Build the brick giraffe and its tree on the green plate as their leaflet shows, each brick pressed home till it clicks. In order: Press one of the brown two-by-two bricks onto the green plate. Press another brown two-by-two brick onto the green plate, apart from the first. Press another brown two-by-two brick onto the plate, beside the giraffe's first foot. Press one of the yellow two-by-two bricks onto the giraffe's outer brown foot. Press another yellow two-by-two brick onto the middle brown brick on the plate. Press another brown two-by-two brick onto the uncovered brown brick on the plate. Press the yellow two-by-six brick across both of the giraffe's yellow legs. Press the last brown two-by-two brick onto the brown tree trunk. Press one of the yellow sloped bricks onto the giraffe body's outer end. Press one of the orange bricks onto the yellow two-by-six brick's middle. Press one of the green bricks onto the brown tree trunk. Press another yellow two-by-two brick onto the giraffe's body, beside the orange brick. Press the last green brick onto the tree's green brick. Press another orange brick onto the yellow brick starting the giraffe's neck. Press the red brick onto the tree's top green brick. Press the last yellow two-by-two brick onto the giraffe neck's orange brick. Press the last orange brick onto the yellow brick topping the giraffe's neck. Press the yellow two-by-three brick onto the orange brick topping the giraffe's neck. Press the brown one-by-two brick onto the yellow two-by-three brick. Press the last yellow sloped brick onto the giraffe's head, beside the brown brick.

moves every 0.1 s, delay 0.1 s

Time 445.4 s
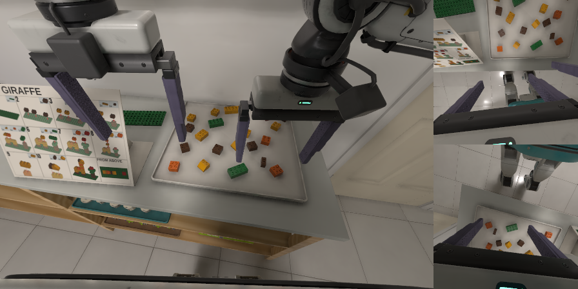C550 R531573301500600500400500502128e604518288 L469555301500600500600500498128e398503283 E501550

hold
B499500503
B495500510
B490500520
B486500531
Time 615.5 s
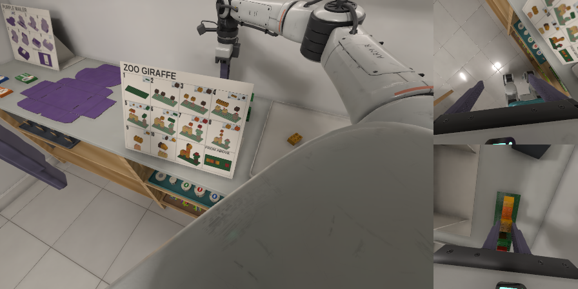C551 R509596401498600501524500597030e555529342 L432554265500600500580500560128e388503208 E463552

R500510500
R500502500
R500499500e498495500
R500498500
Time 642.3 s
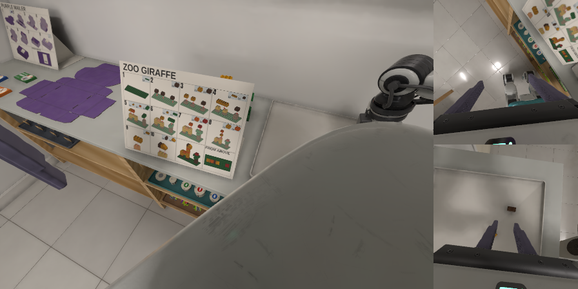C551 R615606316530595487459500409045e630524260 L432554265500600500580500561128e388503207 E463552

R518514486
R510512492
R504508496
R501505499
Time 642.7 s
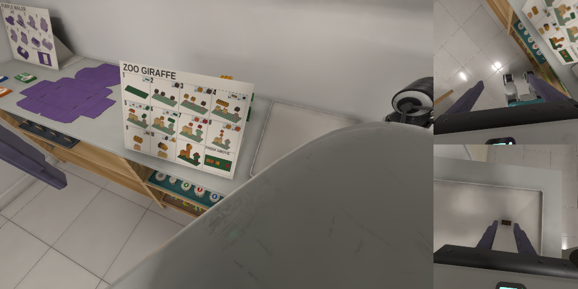C551 R624613309532594485458500409045e629524253 L432554265500600500580500560128e388503207 E463552

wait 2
R500500500
hold
R500501500
R500505500
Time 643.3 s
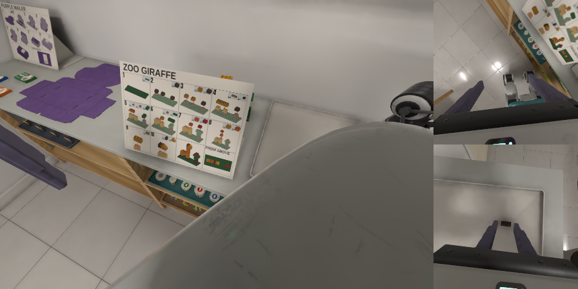C551 R624614308532594485458500409045e629524253 L432554265500600500580500560128e388503207 E463552

R499509499
R499511499
R500512500
R500510501
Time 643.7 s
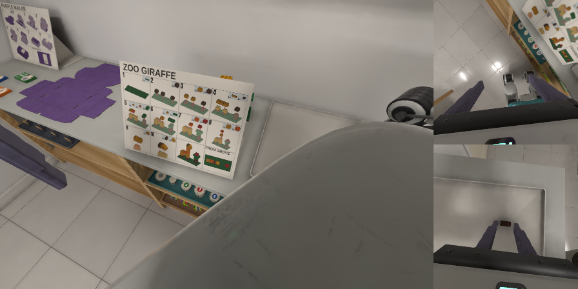C551 R624618308532594485458500409045e629525255 L432554265500600500580500560128e388503207 E463552

R500506500
hold
hold
R500500500500500500475
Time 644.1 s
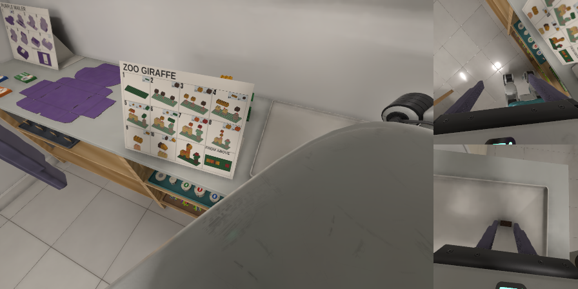C551 R624620308532594485458500409045e629525256 L432554265500600500580500560128e388503207 E463552

hold
hold
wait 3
R500499501
R498494502500498500500
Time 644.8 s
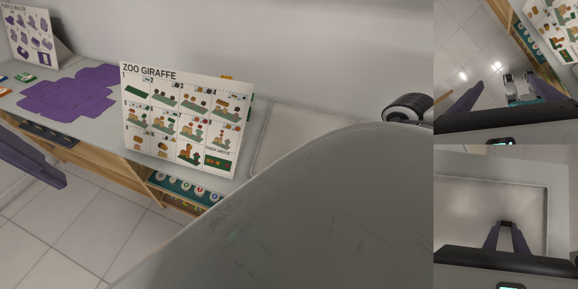C552 R624620308532594485458500409030e629525255 L432554265500600500580500560128e388503207 E463552

R495489505500495500500
R490485509500491499500e500499503
R485484513499487499500e501500507
R482484517499484500500
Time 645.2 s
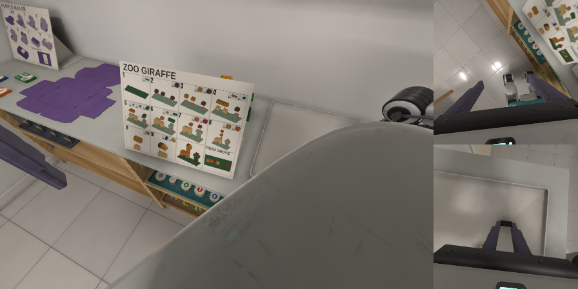C551 R622616310533593488465501407030e629524256 L432554265500600500580500560128e388503207 E463552

R480485519500483500500
R479486519500482500500
R479487519500482500500
R479488519500482500500
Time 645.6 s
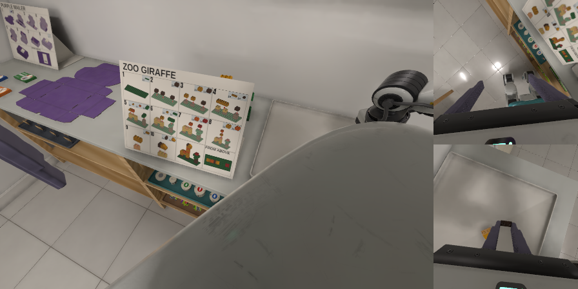C551 R613609318536593496489500401030e629523261 L432554265500600500580500560128e388503207 E463552

R479489519500482500500e501504514
R479489520500481501500e500506514
R479489520500481501500
R478490519500482500500
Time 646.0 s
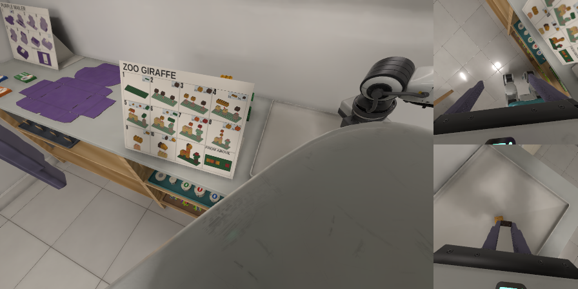C551 R604604327535593506517500402030e630524268 L432554265500600500580500560128e388503207 E463552

R477490519500482500500
R478490519500482500500
R478491519500482500500
R478491519500482500500
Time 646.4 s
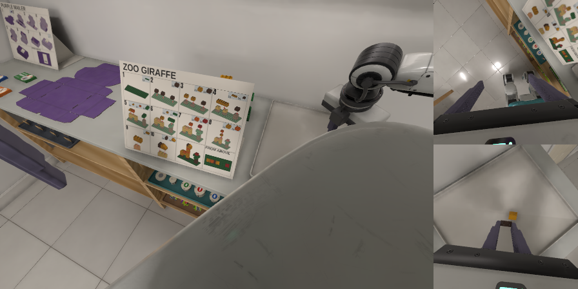C552 R594599335532593515544500410030e629525276 L432554265500600500580500560128e388503207 E463552

R478491519500482500500e498506516
R478491519500482500500e498506515
R478491519501482501500e496505514
R477492519500482501500
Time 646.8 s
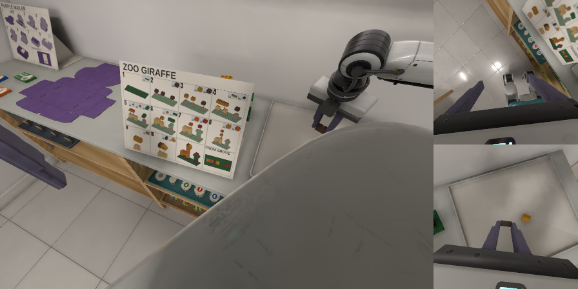C551 R585595343527593523567499426030e627527284 L432554265500600500580500561128e388503207 E463552

R477491519500482500500
R477492519500481500500
R477492518501481500500
R477492518501482500500
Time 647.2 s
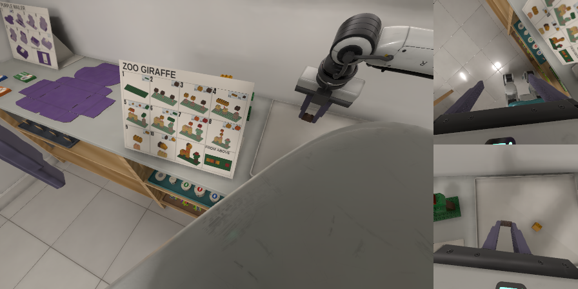C552 R574591351519594530585499447030e625528291 L432553265500600500580500560128e388503207 E463552

R477492518500482500500
R477493518500482501500
R477493518501482501500
R477493518501482500500
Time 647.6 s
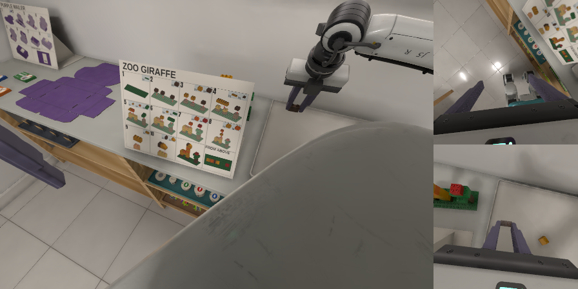C552 R564588359510594534596500472030e622529298 L432553265500600500580500560128e388503207 E463552

R477493518500482500500
R477493518500481500500
R477493518500481500500
R477493517501482500500
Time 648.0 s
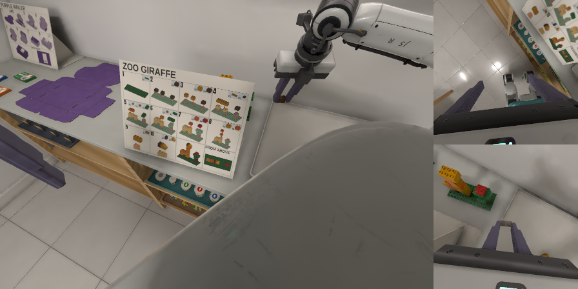C552 R554585367500594535600500500030e618531305 L432553265500600500580500560128e388503207 E463552

R477494517501482501500
R477494517500482501500
R477494517500482500500
R477494516500482500500
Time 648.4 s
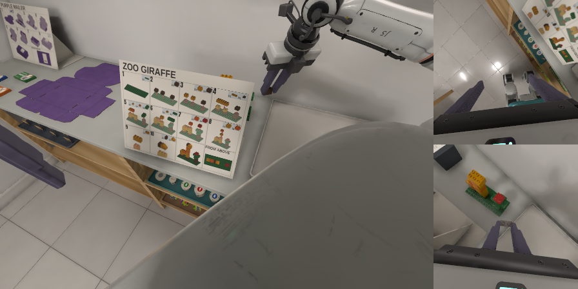C551 R544582375490594534596500528030e613533312 L432553265500600500580500560128e388503207 E463552

R477494516501482500500e486501515
R477495517501482500500e485500516
R477496517500482500500e484501517
R477496516500482500500e482503517
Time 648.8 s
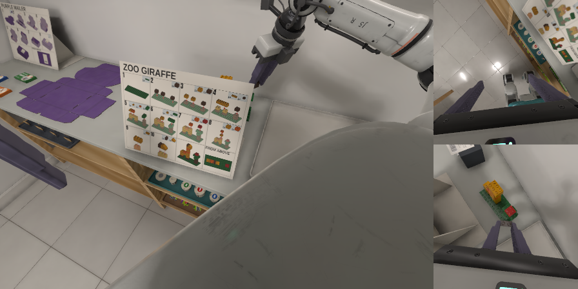C551 R534580382481594530585500553030e607535320 L432554265500600500580500560128e388503207 E463552

R477495516501482501500e482503516
R478496516501482501500e480502516
R478496516500482500500e478500516
R478497516500481500500
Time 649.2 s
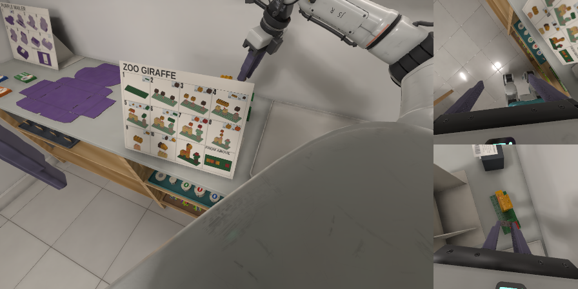C551 R524578389473593524567501574030e598536327 L432554265500600500580500561128e388503207 E463552

R478498516501482500500
R478498515501483500500
R479499514501483500500
R482502513501485500500
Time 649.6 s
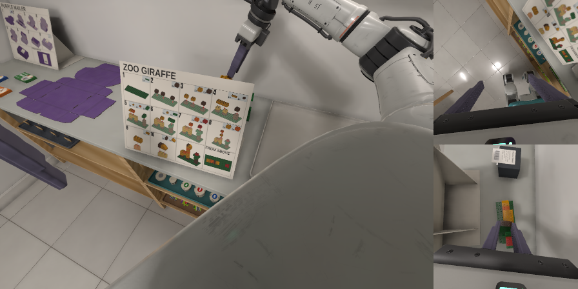C552 R514577396468594515544501590030e586536334 L432554265500600500580500560128e388503207 E463552

R486504510501488500500
R491505507500492500500
R494506505500495500500
hold
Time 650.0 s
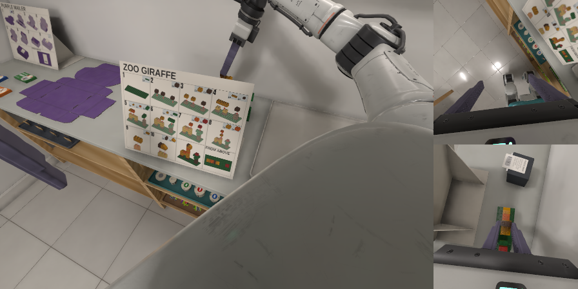C552 R508579400466593509527501596030e577536338 L432554265500600500580500560128e388503207 E463552

R499502501
hold
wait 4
R501500500
R501501500
